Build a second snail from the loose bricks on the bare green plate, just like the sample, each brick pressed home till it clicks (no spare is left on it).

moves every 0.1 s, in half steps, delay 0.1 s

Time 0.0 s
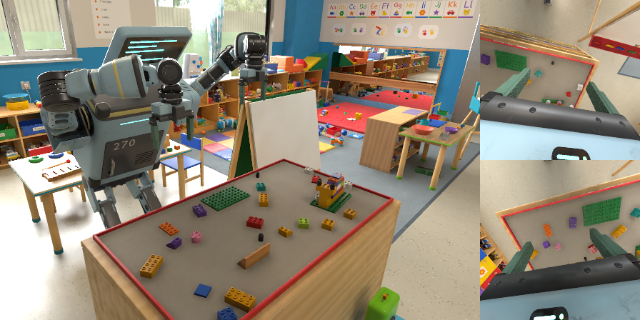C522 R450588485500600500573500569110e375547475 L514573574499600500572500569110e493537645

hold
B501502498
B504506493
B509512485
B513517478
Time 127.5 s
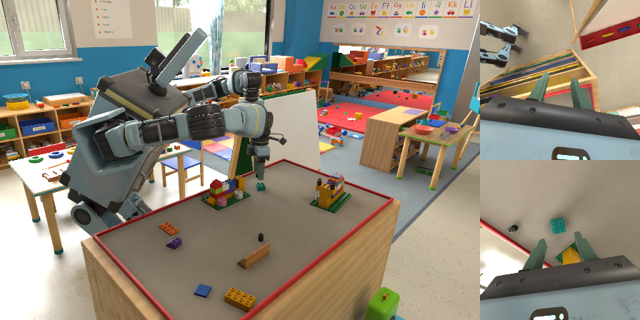C522 R521636528499600500518500402054e477565467 L514612613500600500597500523042e476578677

R502508500
hold
hold
R502520500
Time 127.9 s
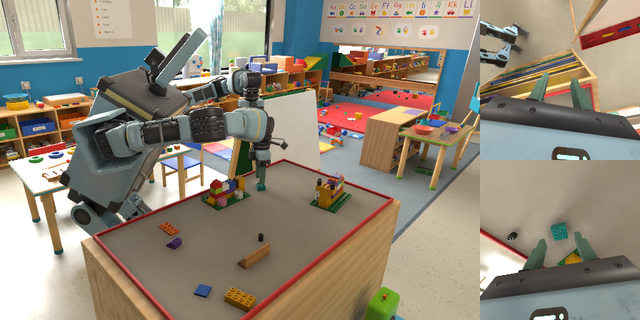C522 R522639529500600500516500401054e478567468 L514612613500600500597500523042e476578677

R504538500
R502542500500500502500
R500532500
R500518500
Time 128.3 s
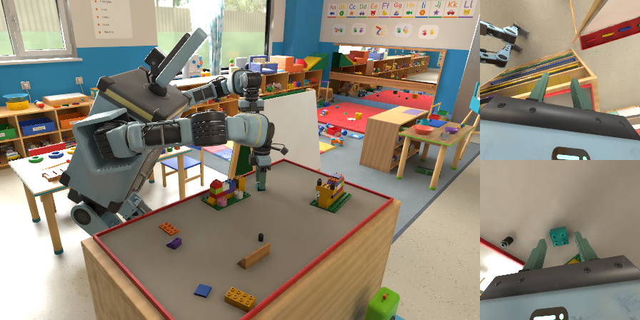C522 R522646529500600500516500401054e479571468 L514612613500600500597500523042e476578677

hold
hold
R500500502500500500460
R500500500500500500460
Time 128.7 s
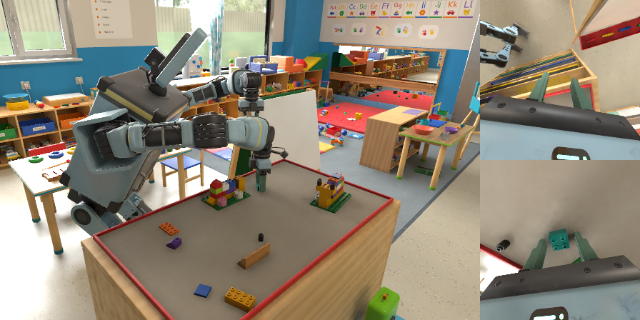C522 R522648529500600500516500401054e479572468 L514612613500600500597500523042e476578677

R500500500500500500460
R500500500500500500464
hold
hold
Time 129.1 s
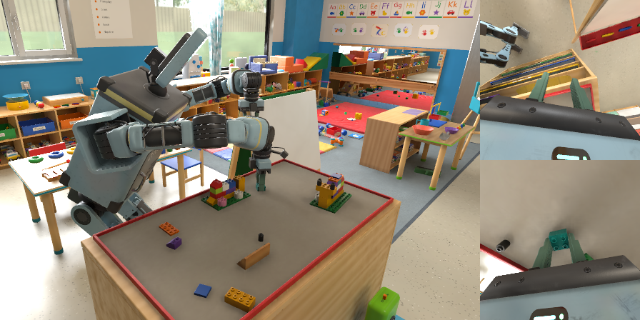C522 R522648529500600500516500401030e479572468 L514612613500600500597500523042e476578677

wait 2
R496468498
R490434493500496500500e485458487
R473416484500486500500
R454420473500478500500
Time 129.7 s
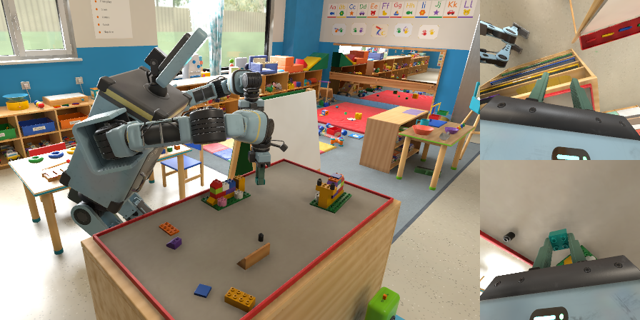C522 R521639528500600500519500402030e478568467 L514612613500600500597500523042e476578677

R439434462500472500500
R427450454500466500500
R419466451500460502500
R417480449498458502500
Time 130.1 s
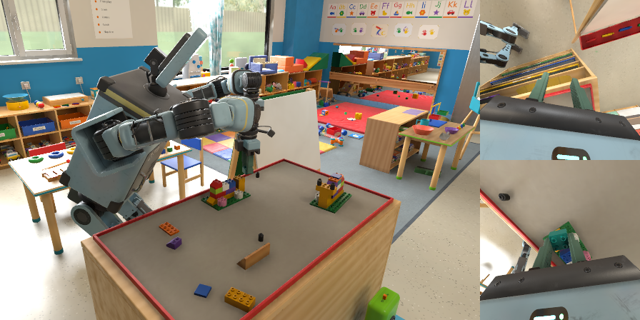C522 R506625520501600500541500409030e470559455 L514612613500600500597500523042e476578677

R419492451498462500500e452494437
R425500455500464500500e452498443
R444506465500472502500
R465510478500484502500
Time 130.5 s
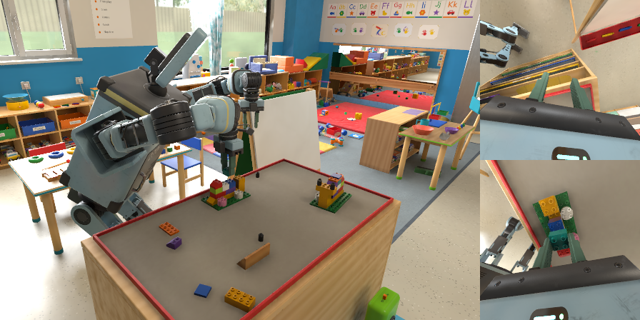C522 R490624509501600500565500424030e459558441 L514612613500600500597500523042e476578677

R485506489500492502500
hold
R500500500
hold
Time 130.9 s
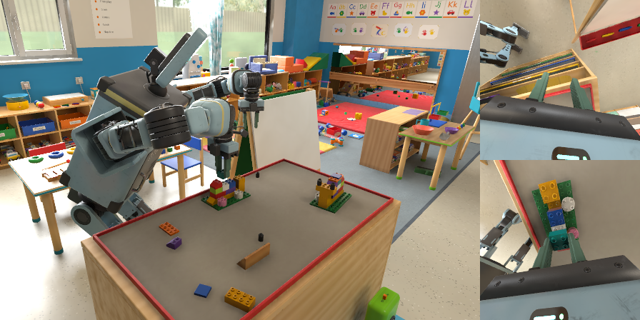C522 R487625507500600500569500427030e456559437 L514612613500600500597500523042e476578677

hold
R500504502
R500508502
R500514500
R500520500
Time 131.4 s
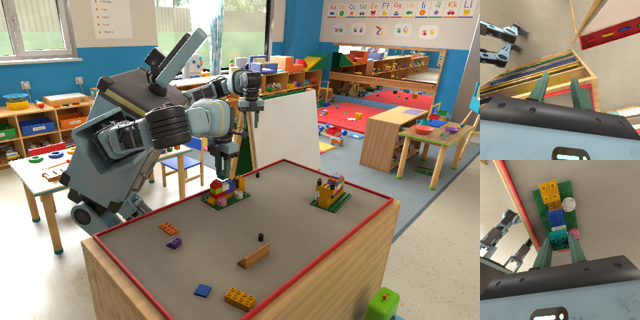C522 R487626508500600500569500427030e457559437 L514612613500600500597500523042e476578677

R500520498
R498516498
R498512498
R500508500
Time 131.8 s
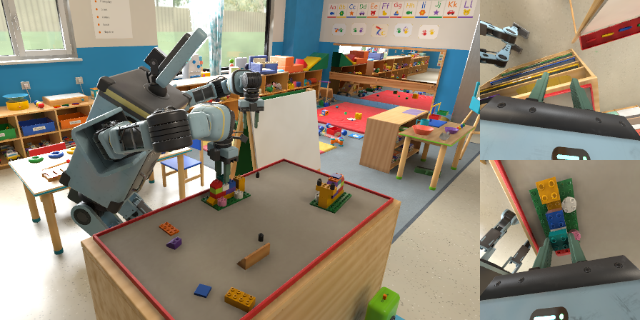C522 R486630507500600500569500427030e457561437 L514612613500600500597500523042e476578677

R500506500
R500508500
R500512500
R500516500
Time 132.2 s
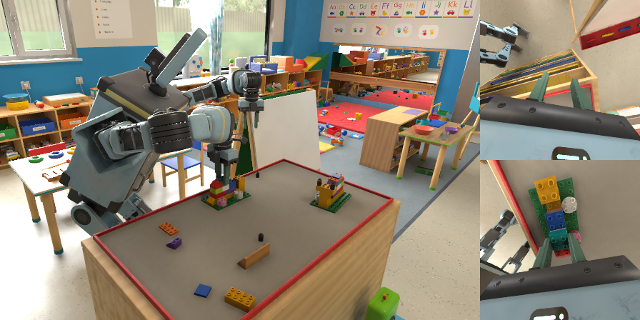C522 R486631507500600500569500427030e458562437 L514612613500600500597500523042e476578677

R500524500
R500526500
hold
hold
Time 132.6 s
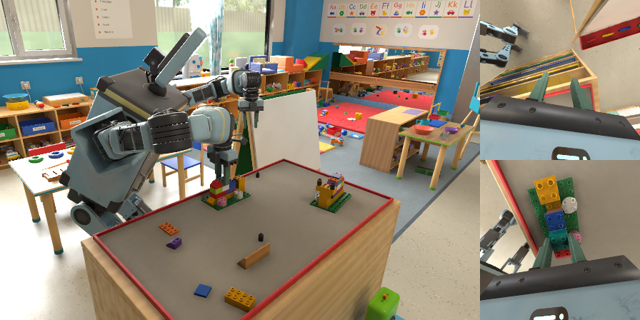C522 R486632507500600500569500427030e458563437 L514612613500600500597500523042e476578677

R500514500
R500504500500500500512
R500502500
hold
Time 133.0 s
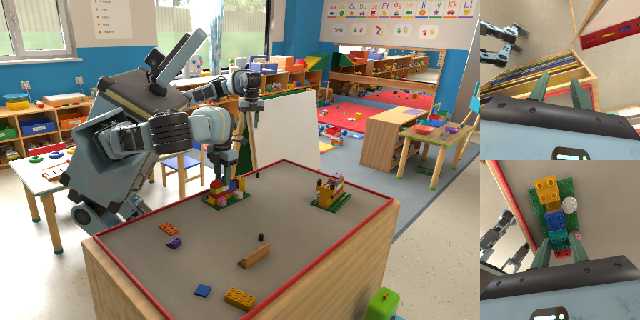C522 R486632507500600500569500427042e458563437 L514612613500600500597500523042e476578677

hold
R500494498500502500512
R503470484500506500500e481482489
R506448464500510500500e464476476
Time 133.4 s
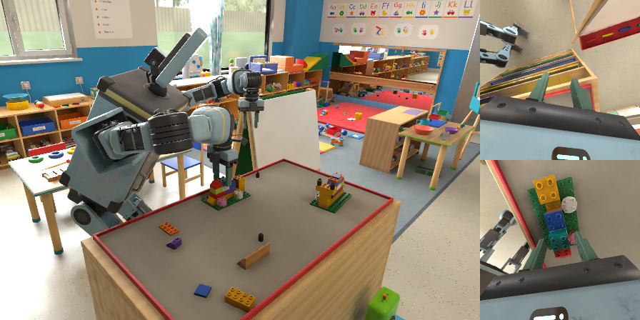C522 R486631507500600500568500426054e458563437 L514612613500600500597500523042e476578677

R506456434500520500500e447490457
R508476409500528500500e438512446
R512490397500532500500e432518444
R513494395500532500500
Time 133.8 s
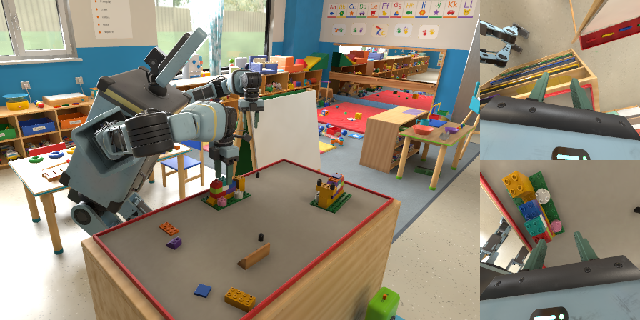C522 R488623491500600500555500416054e447561428 L514612613500600500597500523042e476578677

R513498395500532500500
R511502395500532500500
R511504395498532500500
R511506395498532500500e452518477
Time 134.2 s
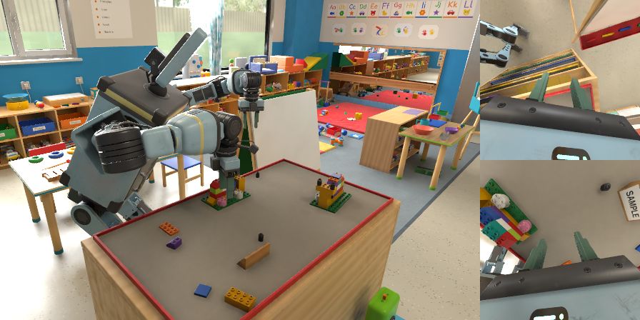C522 R491623468501600501533501406054e434567418 L514612613500600500597500523042e476578677

R511508395500532500500
R512508397500532500500
R511510395498532500500
R514510397498532500500
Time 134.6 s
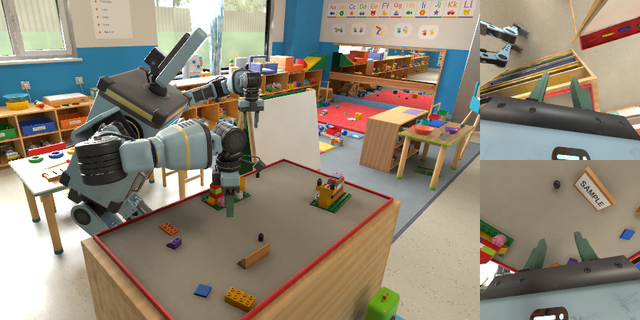C522 R493624445500600501509501400054e424572414 L514612613500600500597500523042e476578677

R514512397500532500500
R514514397500532500500e490506497
R512516397498532500500e494502498
R512518397498532500500e502504500
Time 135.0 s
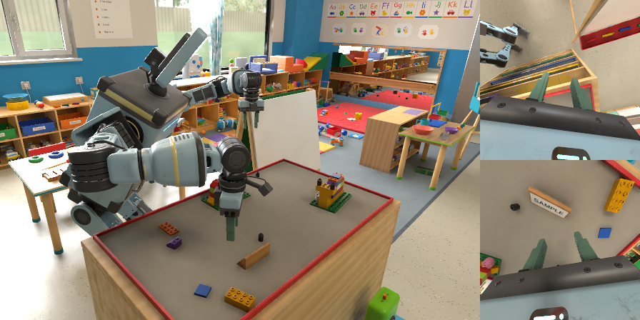C522 R496627423500600501485501401054e420575412 L514612613500600500597500523042e476578677

R512522399500530500500
R514524401500530500500
R514528403498530500500
R512532411498528500500
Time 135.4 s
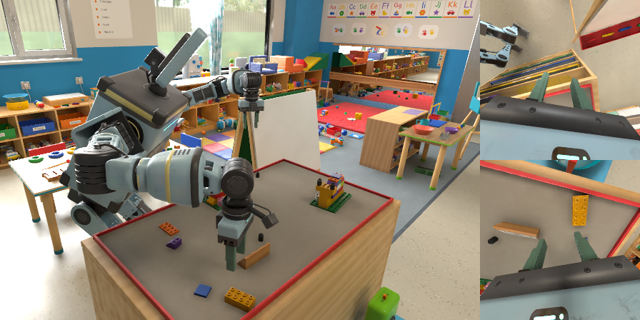C522 R499632400500600501462501408054e422576412 L514612613500600500597500523042e476578677

R510534435498520498500
R507532459498512498500
R503520482
R502506496500502500500
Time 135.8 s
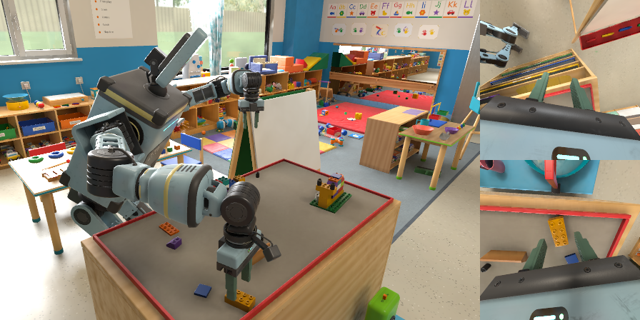C522 R500639388500600500450500413054e428579414 L514612613500600500597500523042e476578677

hold
hold
hold
hold
R500518504
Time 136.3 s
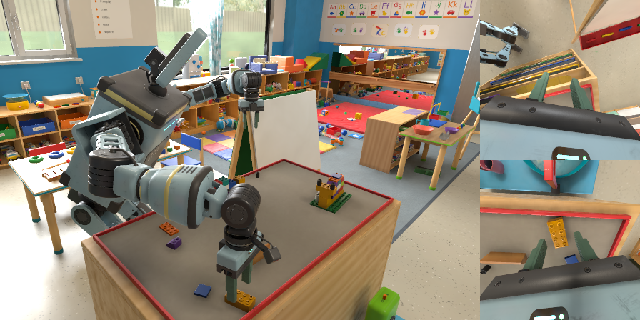C522 R500639388500600500449500414054e428579414 L514612613500600500597500523042e476578677

R500536506
R500540504
R500534502
R500520502
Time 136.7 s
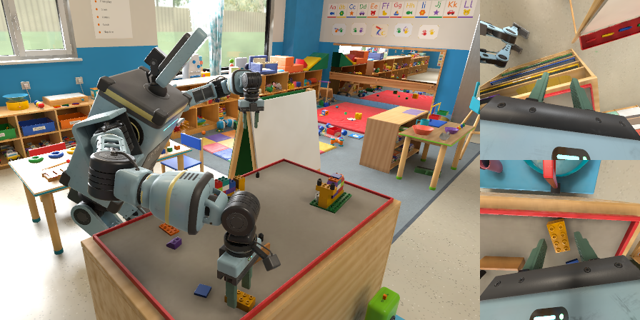C522 R500645388500600500449500414054e428581414 L514612613500600500597500523042e476578677

hold
hold
R500498500500500500460
R500498498500500500460
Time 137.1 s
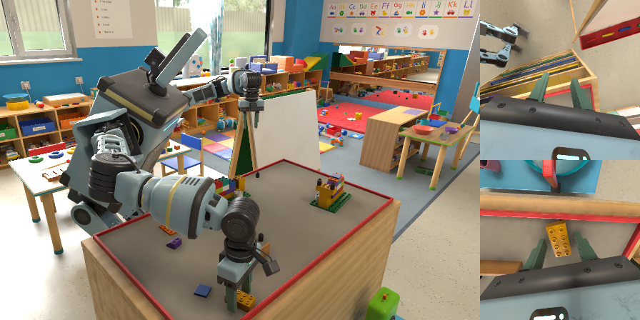C522 R500648389500600500450500414054e428582414 L514612613500600500597500523042e476578677

R500500498500500500460
R500500500500500500460
hold
hold
hold
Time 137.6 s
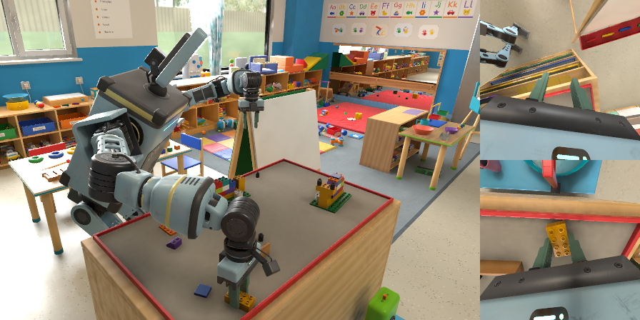C522 R500648388500600500449500414030e428582414 L514612613500600500597500523042e476578677

hold
R501470514e494484500
R500442534e484472499
R500440564500504500500
R498456588500506500500
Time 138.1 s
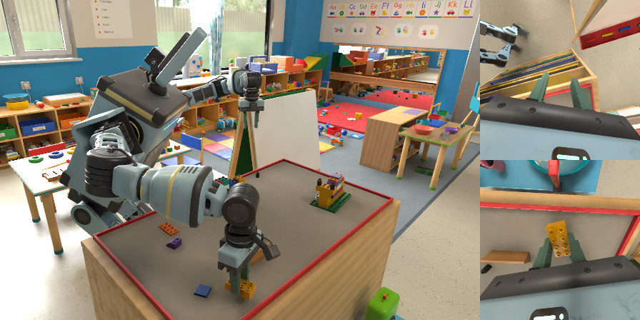C522 R500640394500600500449500414030e427578413 L514612613500600500597500523042e476578677

R500462600500506500500
R501470604500506502500
R501474604502508502500
R501476606502508500500e508482505
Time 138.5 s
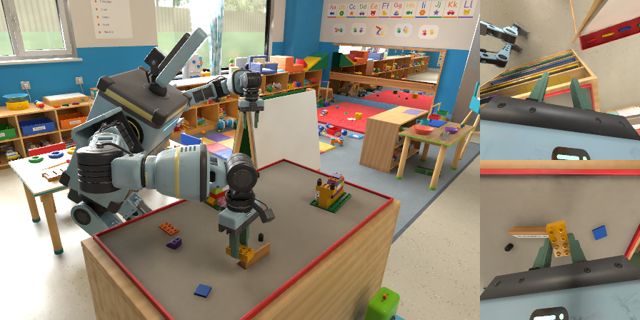C522 R500632415500600499445499416030e423576413 L514612613500600500597500523042e476578677

R501478606500506500500e517478509
R501480606500506500500e523480511
R501482606502506500500e529478514
R503484608502506500500
